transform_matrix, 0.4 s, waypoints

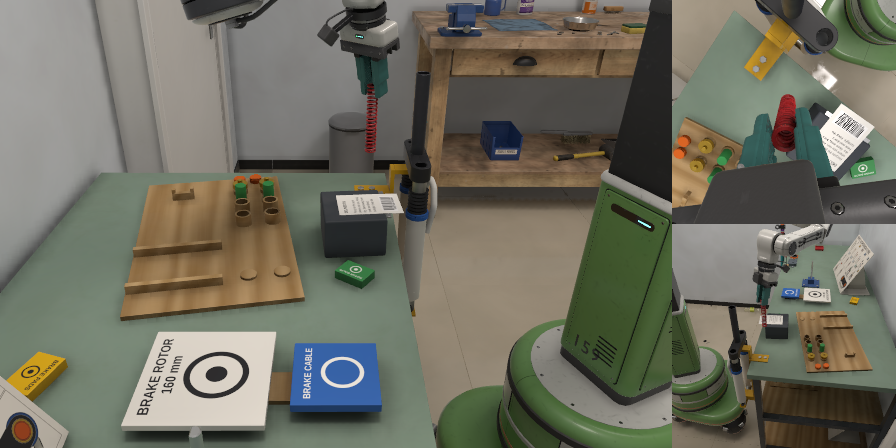R 338 -335 252, -20 -10 -97, -42 91 -1, 21. Base. Camera 840 590 558, -36 -79 -49, -91 42 0
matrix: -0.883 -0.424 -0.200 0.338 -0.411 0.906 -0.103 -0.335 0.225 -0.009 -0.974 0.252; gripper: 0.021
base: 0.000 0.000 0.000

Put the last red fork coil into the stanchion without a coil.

matrix: -0.755 -0.631 -0.178 0.249 -0.614 0.776 -0.147 -0.310 0.231 -0.001 -0.973 0.246; gripper: 0.011
